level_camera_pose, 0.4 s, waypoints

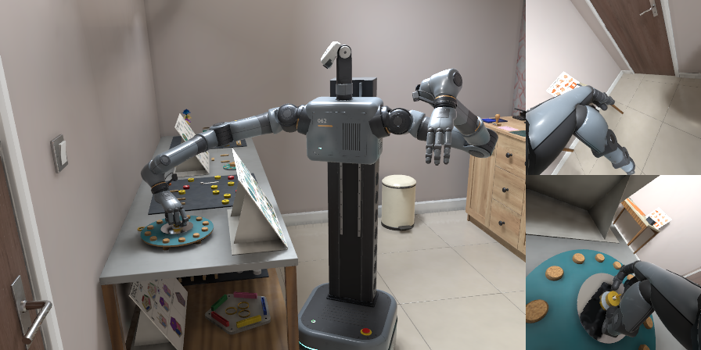R -360 696 1626, -1 100 0, 65 0 -76, 18, tips 17 22 108, 26 70 109, 6 43 75, -13 40 67. L 482 386 1339, 0 100 0, 39 0 92, 96, tips 17 13 122, 29 -106 123, 6 -107 125, -18 -107 121. Base. Camera 736, -2 30 95, 100 5 0
R410674657499600500565500424018t500500500i500500500m500500500r500500500 L621596585500600500539500592096t500500500i500500500m500500500r500500500 B500500500

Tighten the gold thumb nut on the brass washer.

R410674656499600500560500420011t500505500i499495500r500500499 L621597585
